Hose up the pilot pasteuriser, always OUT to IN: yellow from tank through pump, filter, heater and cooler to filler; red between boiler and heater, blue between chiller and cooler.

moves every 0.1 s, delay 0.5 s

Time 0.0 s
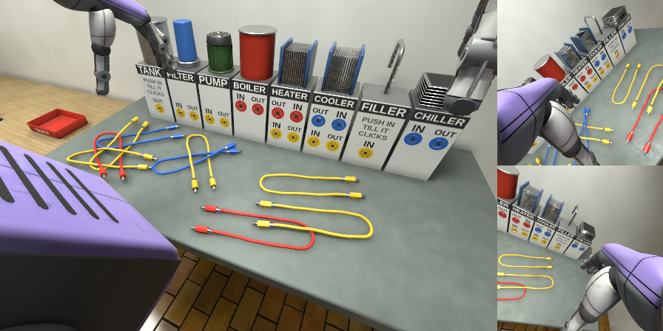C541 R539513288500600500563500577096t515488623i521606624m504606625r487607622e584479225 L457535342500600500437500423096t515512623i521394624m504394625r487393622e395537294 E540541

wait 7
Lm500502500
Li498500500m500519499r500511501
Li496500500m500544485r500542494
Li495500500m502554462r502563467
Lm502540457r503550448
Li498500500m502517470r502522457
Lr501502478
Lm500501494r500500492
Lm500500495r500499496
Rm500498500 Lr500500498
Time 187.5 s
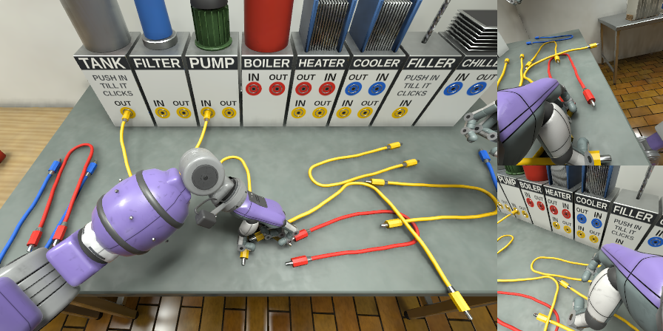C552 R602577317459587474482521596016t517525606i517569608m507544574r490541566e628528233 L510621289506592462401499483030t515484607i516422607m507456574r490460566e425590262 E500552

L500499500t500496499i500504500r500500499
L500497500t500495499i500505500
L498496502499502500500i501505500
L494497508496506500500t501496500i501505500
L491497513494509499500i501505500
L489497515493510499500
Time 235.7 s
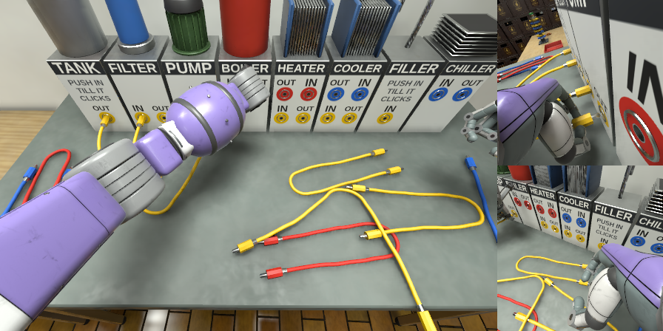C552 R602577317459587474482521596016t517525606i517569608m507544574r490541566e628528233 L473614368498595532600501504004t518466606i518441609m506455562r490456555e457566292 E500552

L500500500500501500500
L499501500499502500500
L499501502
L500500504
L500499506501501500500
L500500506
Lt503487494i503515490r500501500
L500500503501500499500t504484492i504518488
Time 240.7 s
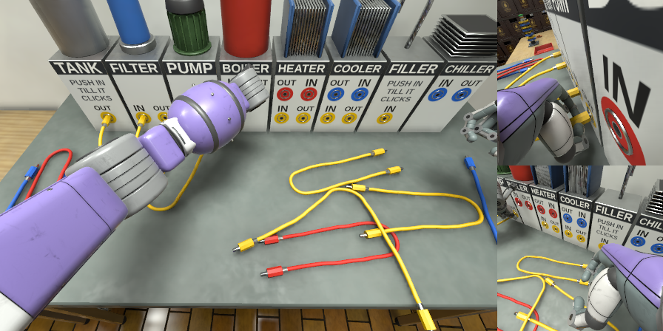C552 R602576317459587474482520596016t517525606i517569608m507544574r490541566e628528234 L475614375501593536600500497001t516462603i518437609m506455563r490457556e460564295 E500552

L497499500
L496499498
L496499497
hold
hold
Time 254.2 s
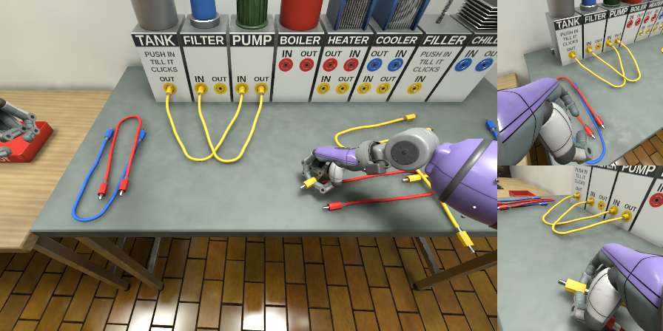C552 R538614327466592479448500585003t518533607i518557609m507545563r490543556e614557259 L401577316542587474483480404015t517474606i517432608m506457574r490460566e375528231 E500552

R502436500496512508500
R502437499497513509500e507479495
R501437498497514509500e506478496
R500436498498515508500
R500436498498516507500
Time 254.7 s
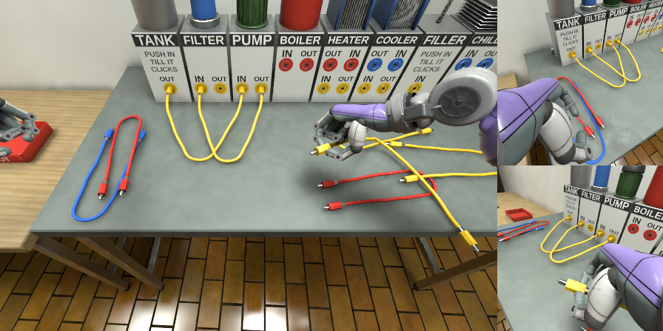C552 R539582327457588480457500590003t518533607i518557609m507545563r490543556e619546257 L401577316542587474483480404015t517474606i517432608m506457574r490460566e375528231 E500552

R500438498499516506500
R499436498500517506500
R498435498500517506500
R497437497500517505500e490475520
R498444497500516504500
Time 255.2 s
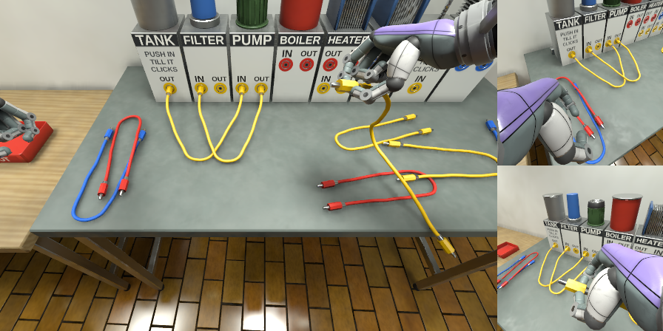C552 R539547326440579489482500598003t518533607i518557609m507545563r490543556e621535256 L401577316542587474483480404015t517474606i517432608m506457574r490460566e375528231 E500552

R498453498500514504500
R498464499501510503500
R499475499501507502500
R500487499
R500496500
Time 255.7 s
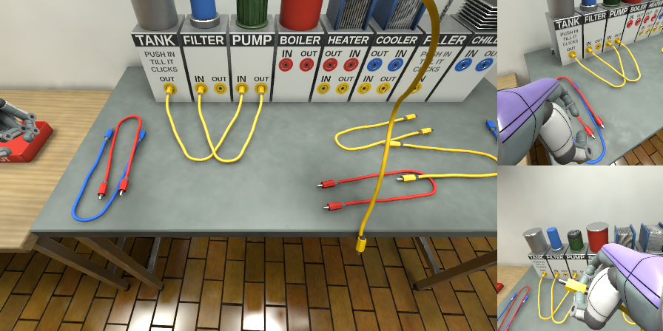C552 R538513325432573509513500599003t518533607i518557609m507545563r490543556e617524265 L401577316542587474483480404015t517474606i517432608m506457574r490460566e375528231 E500552

hold
hold
hold
hold
hold
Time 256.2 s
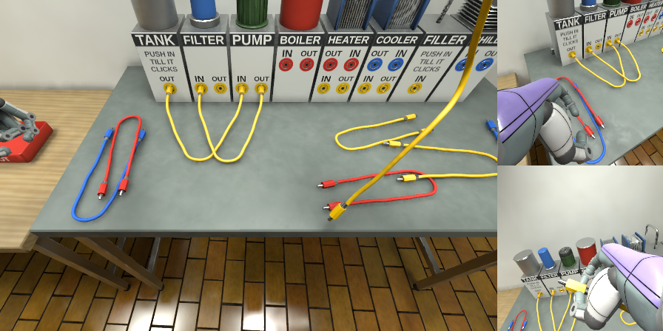C552 R537499325431569520527500596003t518533607i518557609m507545563r490543556e614518269 L401577316542587474483480404015t517474606i517432608m506457574r490460566e375528231 E500552

R500501500
hold
hold
hold
hold
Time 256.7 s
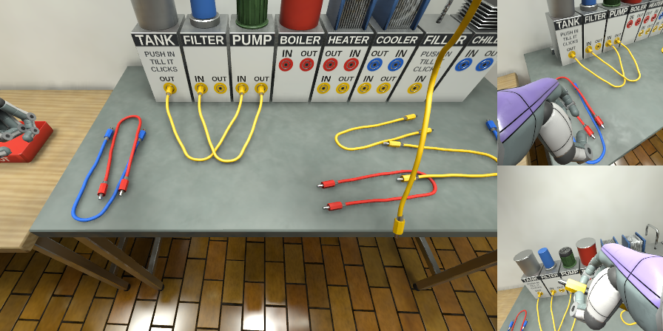C552 R537499325431569520527500596003t518533607i518557609m507545563r490543556e614518269 L401577316542587474483480404015t517474606i517432608m506457574r490460566e375528231 E500552

hold
hold
hold
hold
hold
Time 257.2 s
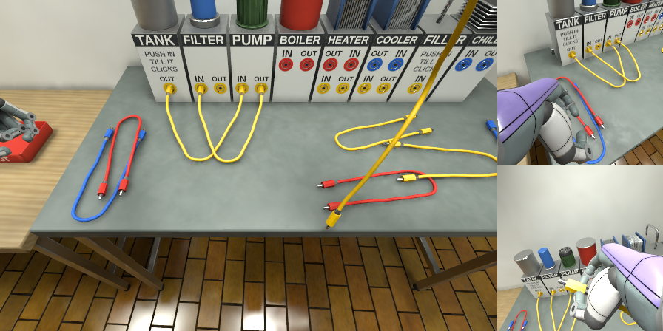C552 R537499325431569520527500596003t518533607i518557609m507545563r490543556e614518269 L401577316542587474483480404015t517474606i517432608m506457574r490460566e375528231 E500552

hold
hold
hold
hold
hold
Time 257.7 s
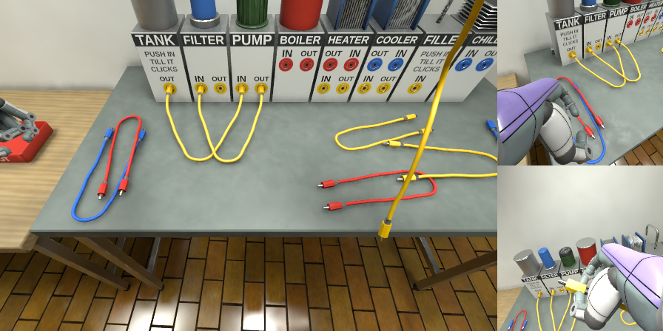C552 R537499325431569520527500596003t518533607i518557609m507545563r490543556e614518269 L401577316542587474483480404015t517474606i517432608m506457574r490460566e375528231 E500552

hold
hold
hold
hold
hold
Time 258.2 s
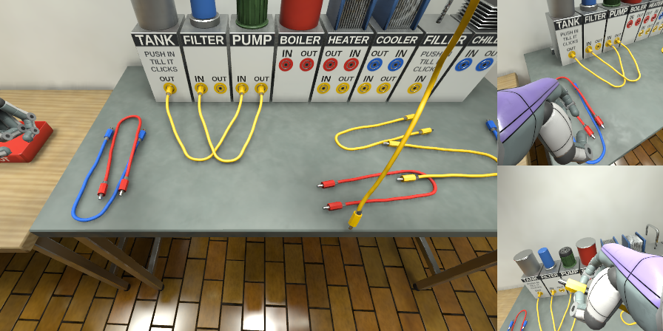C552 R537499325431569520527500596003t518533607i518557609m507545563r490543556e614518269 L401577316542587474483480404015t517474606i517432608m506457574r490460566e375528231 E500552

hold
hold
hold
hold
hold
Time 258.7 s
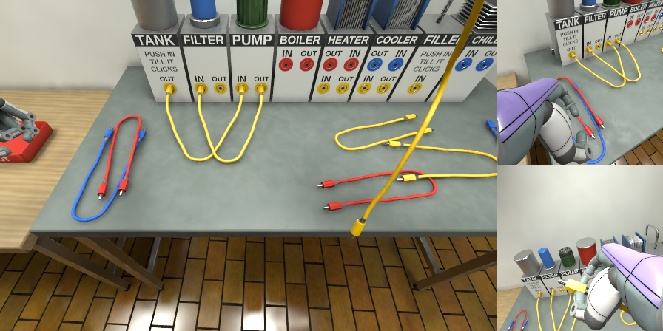C552 R537499325431569520527500596003t518533607i518557609m507545563r490543556e614518269 L401577316542587474483480404015t517474606i517432608m506457574r490460566e375528231 E500552

hold
hold
hold
hold
hold
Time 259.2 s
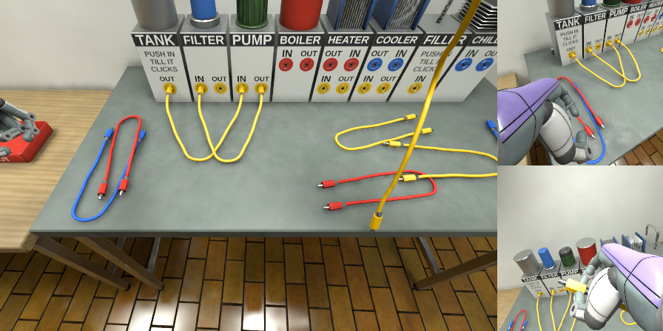C552 R537499325431569520527500596003t518533607i518557609m507545563r490543556e614518269 L401577316542587474483480404015t517474606i517432608m506457574r490460566e375528231 E500552

R500499500500501500500
R500496499501503502500
R499491499502505505500
R499485499503508508500
R499482499504511510500
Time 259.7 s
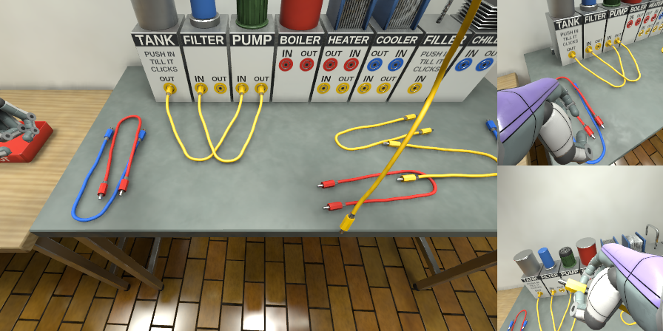C552 R537499325431569520527500596003t518533607i518557609m507545563r490543556e614518269 L401577316542587474483480404015t517474606i517432608m506457574r490460566e375528231 E500552

R499482499504511510500
R499484499504509508500
R499488499503507506500
R500491500502505505500
R500495500501503503500
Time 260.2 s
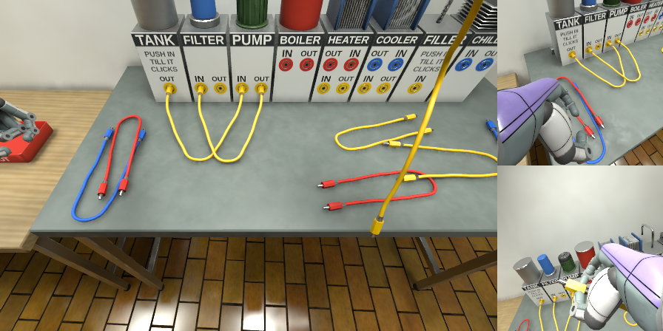C552 R537494325427562529536499593003t518533607i518557609m507545563r490543556e614517269 L401577316542587474483480404015t517474606i517432608m506457574r490460566e375528231 E500552

hold
hold
hold
hold
hold
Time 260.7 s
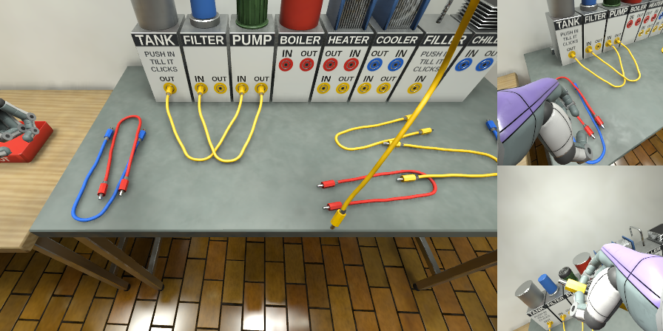C552 R536487326425550542549500587003t518533607i518557609m507545563r490543556e613515270 L401577316542587474483480404015t517474606i517432608m506457574r490460566e375528231 E500552

hold
hold
B503501500
B512507500
B525515500
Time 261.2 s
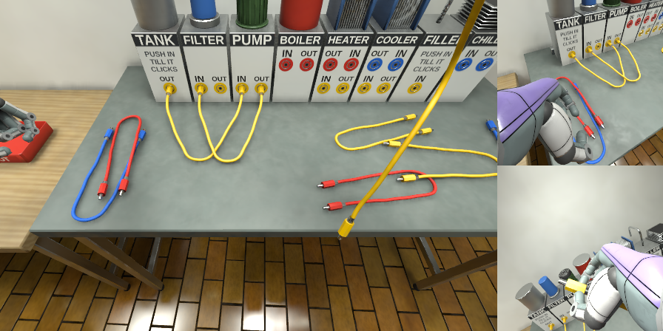C552 R536487326425550543549500587003t518533607i518557609m507545563r490543556e613515270 L401577316542587474483480404015t517474606i517432608m506457574r490460566e375528231 E500552

B537523501
B545528501
B548529501
B545527500
B536522500
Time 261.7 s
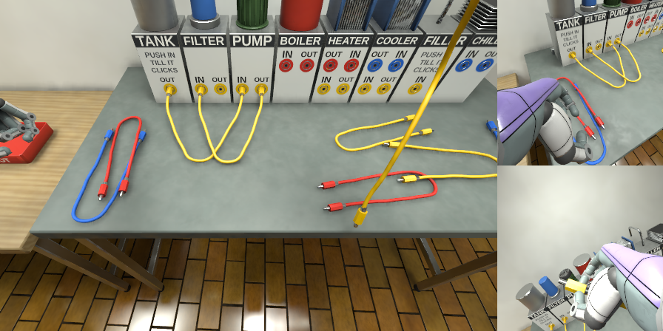C552 R536486326425550543549500587003t518533607i518557609m507545563r490543556e611516273 L401576316542587475483480403015t517474606i517432608m506457574r490460566e373528234 E500552

R501499498 B524515500
B511507501
hold
hold
hold
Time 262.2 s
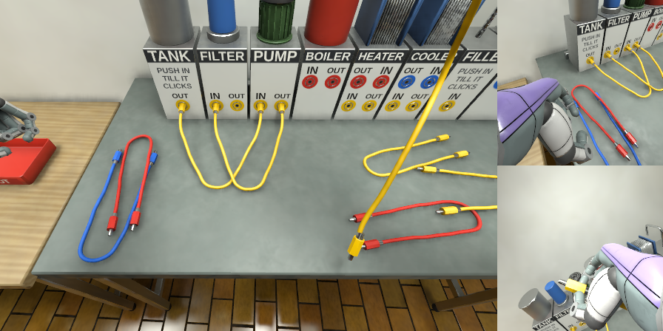C552 R536487326425550543549500587003t518533607i518557609m507545563r490543556e612515270 L402577316542587474483479404015t517474606i517432608m506457574r490460566e375528232 E500552

hold
hold
hold
hold
hold
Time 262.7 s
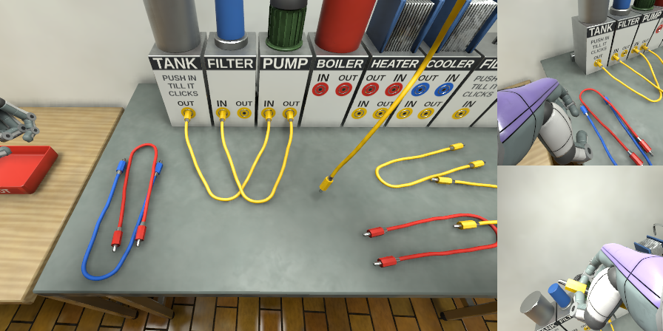C552 R536486326425550543549500587003t518533607i518557609m507545563r490543556e612515270 L401576316542587474483480404015t517474606i517432608m506457574r490460566e375528232 E500552

hold
hold
R498500507500500499500
R495500516499500498500
R491500526498501498500
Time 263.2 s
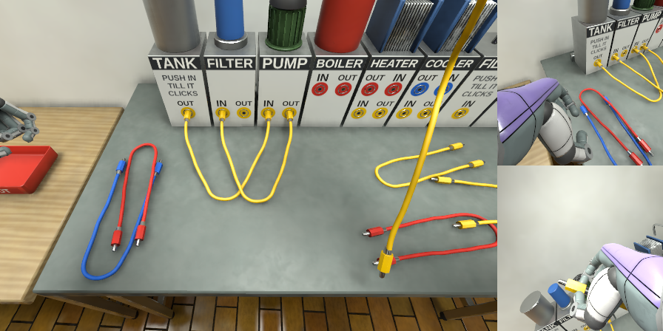C552 R536487326425550543549500587003t518533607i518557609m507545563r490543556e613515270 L401577316542587474483480404015t517474606i517432608m506457574r490460566e375528231 E500552

R489501533498502497500
R487508541498502496500
R486519545498502496500
R490537530498503496500e493513510
R496553512498505496500e505520499
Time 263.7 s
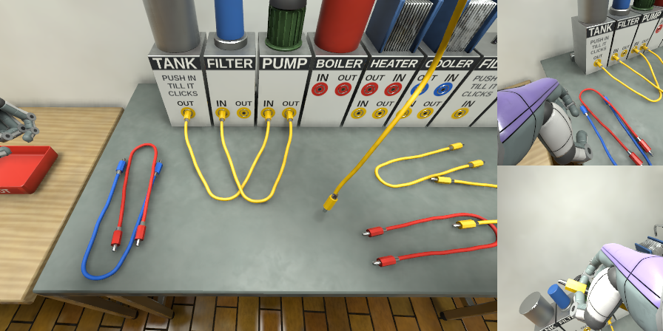C552 R535487330426552542549500587003t518533607i518557609m507545563r490543556e609515274 L401577316542587474483480404015t517474606i517432608m506457574r490460566e375528231 E500552

R500559500497508496500e507521496
R501561497496511495500e503519499
R503560498495513493500e499516502
R507560499493515492500e497516504
R516555498492516492500e498514502
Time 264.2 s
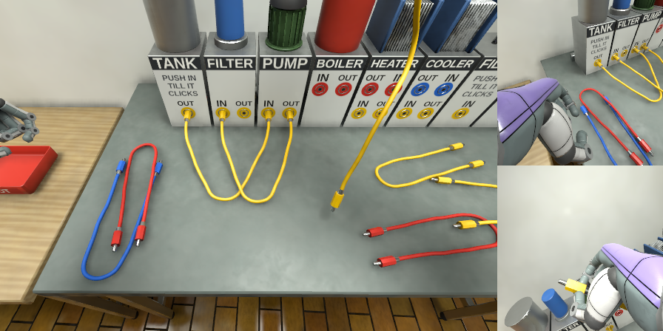C552 R529498348431558543553500585003t518533607i518557609m507545563r490543556e603519281 L401577316542587474483479404015t517474606i517432608m506457574r490460566e376528231 E500552

R524553498491516492500e500513500
R532548499490517492500e504512497
R537545499489517493500e504511495
R539543501490517494500e505511494
R539546502490517494500e504513495
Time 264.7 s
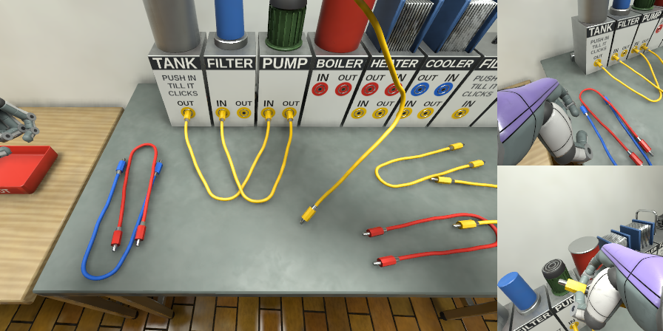C552 R532531348449569551571500570003t518533607i518557609m507545563r490543556e604529282 L401577316542587474483480404015t517474606i517432608m506457574r490460566e375528231 E500552

R536547505490516495500e502514496
R534548507491515496500e499514498
R530550509492514497500e498516499
R528553510492514498500e495518502
R526551512494513499500e492517503
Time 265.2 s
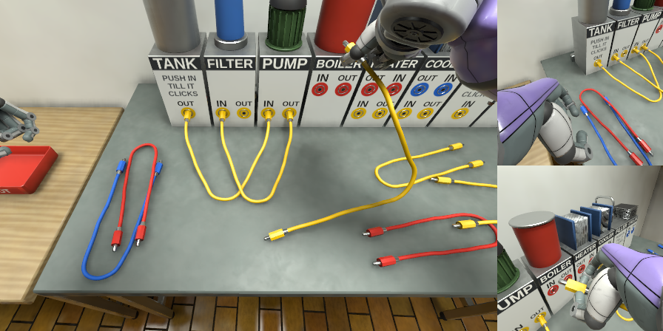C552 R551557348475583549589500545003t518533607i518557609m507545563r490543556e606535279 L401577316542587474483480404015t517474606i517432608m506457574r490460566e375528231 E500552

R524553514494512499500e489518505
R523553518495511499500e485518508
R521551522495510499500e481518512
R515540527497506499500t503524483i507471476e477514515
R509528531498502500500
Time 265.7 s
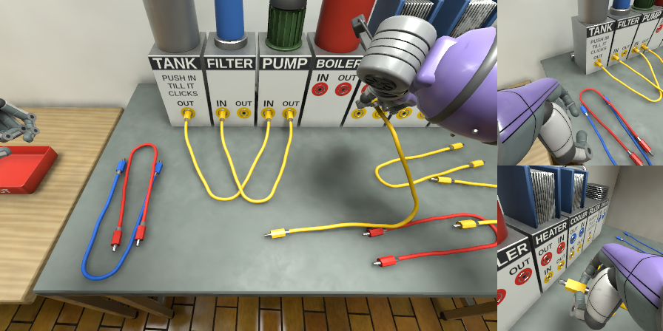C552 R569584352492591540598500519003t518533607i518557609m507545563r490543556e604544279 L401577316542587474483480404015t517474606i517432608m506457574r490460566e375528231 E500552

R504517530
R500510524500499500500
R498503514
R499499505501499500500
hold
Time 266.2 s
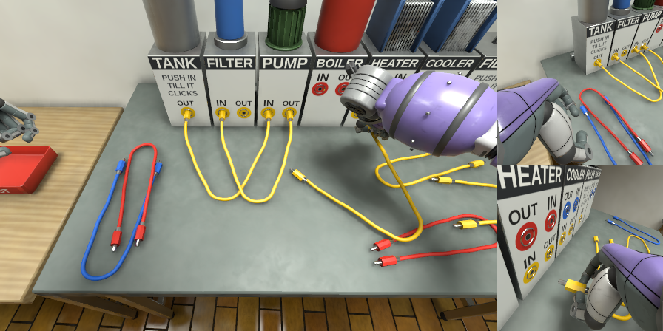C552 R580610364499595533600500503003t518533607i518557609m507545563r490543556e593552285 L401576316542587474483480404015t517474606i517432608m506457574r490460566e375528231 E500552

hold
hold
hold
R499500500
hold
